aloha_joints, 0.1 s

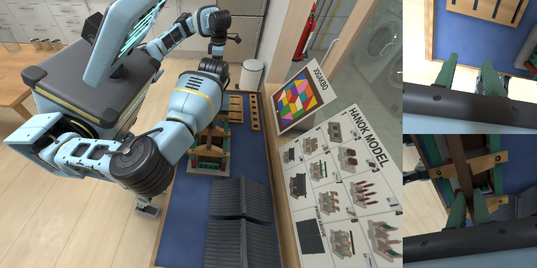R joints 140 12 -86 92 109 -97 -17, 457 6 1024, 0 0 -100, 99 15 0, 13. L joints 148 73 -91 118 109 -108 57, 402 363 1033, 0 0 -100, 15 -99 0, 39. Torso joints 349. Base. Camera 549 -438 1506, -18 62 -76, 96 27 -1
[2.585, 1.267, -1.589, 2.063, 1.905, -1.880, 0.997, 0.35, 2.439, 0.207, -1.510, 1.613, 1.898, -1.685, -0.291, 0.12, 0.349, 0.000, 0.000, 0.000]

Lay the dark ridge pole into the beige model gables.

[2.587, 1.268, -1.587, 2.063, 1.907, -1.881, 0.997, 0.35, 2.419, 0.205, -1.524, 1.628, 1.875, -1.658, -0.281, 0.00, 0.349, 0.000, 0.000, 0.000]
